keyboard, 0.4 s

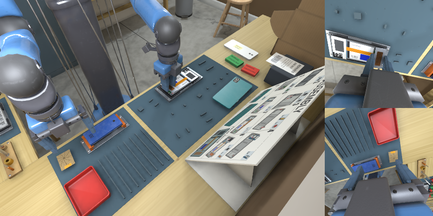R -260 445 245, 0 100 0, -84 0 -55, 94. L 1 528 504, 0 100 -1, -70 -1 -71, 27. Base. Camera 581, -4 80 60, 100 4 0

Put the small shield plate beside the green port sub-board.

L> a1 f17 w8 e3 x3
